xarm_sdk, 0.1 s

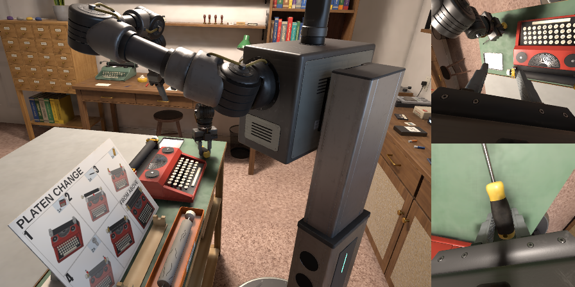R 569 -51 822, -1 0 -100, -32 -95 0, 33. L 543 145 1153, 18 -39 -90, -38 82 -43, 56. Base. Camera -406 722 1472, 68 -59 -44, -65 -76 2
right.set_servo_cartesian([569.0, -50.8, 822.2, 179.9, 0.8, -18.9])
right.set_gripper_position(251)
left.set_servo_cartesian([543.0, 145.2, 1153.2, -154.7, -0.1, -155.4])
left.set_gripper_position(431)
base.move(0.0, 0.0, 0.0)

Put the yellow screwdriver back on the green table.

right.set_servo_cartesian([569.1, -50.6, 816.0, 180.0, 0.6, -19.0])
right.set_gripper_position(2)
left.set_servo_cartesian([542.7, 145.9, 1153.2, -154.6, -0.1, -155.3])
